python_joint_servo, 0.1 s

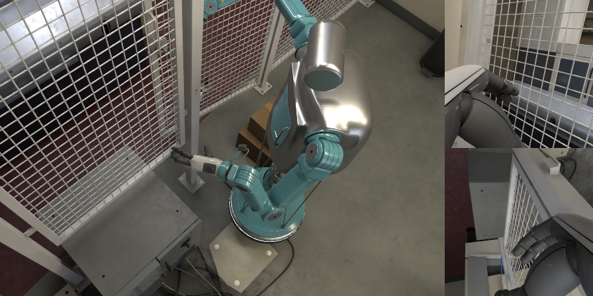R joints 111 70 -121 96 -53 31 7, 572 -334 1228, 94 29 -17, -30 51 -80, 50, tips 15 14 124, 21 79 125, 4 79 125. L joints 25 17 14 136 46 -84 49, 463 209 1329, 42 -75 -51, -90 -29 -31, 96, tips 15 12 123, 21 -106 124, 4 -106 125. Torso joints 483. Camera 440 808 2516, -6 -45 -89, -100 0 7
right.servo_j([1.942, 1.213, -2.108, 1.669, -0.932, 0.538, 0.118])
right.gripper.move(0.050)
right.move_thumb(0.015, 0.014, 0.124)
right.move_index(0.021, 0.079, 0.125)
right.move_middle(0.004, 0.079, 0.125)
left.servo_j([0.430, 0.292, 0.246, 2.366, 0.810, -1.459, 0.853])
left.gripper.move(0.096)
left.move_thumb(0.015, 0.012, 0.123)
left.move_index(0.021, -0.106, 0.124)
left.move_middle(0.004, -0.106, 0.125)
torso.move(0.483)

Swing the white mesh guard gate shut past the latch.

right.servo_j([1.836, 1.174, -2.076, 1.632, -0.843, 0.371, 0.158])
right.move_index(0.021, 0.080, 0.125)
left.servo_j([0.429, 0.292, 0.246, 2.366, 0.811, -1.458, 0.852])
